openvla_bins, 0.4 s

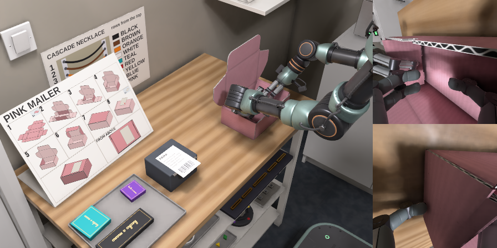R 306 -92 1491, -53 70 47, -48 21 -85, 27, tips 0 -21 126, 12 25 129, -12 21 129. L 254 -56 1421, 41 10 91, -51 85 14, 43, tips 0 30 129, 12 -30 130, -12 -30 131. Base. Camera 927, -1 -76 -65

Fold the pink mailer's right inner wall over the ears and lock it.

128 126 131 129 117 136 3 128 131 128 128 124 127 128 124 127 128 128 128 128 128 128 104 128 128 128 128 128 128 128 128 128 128 128 128
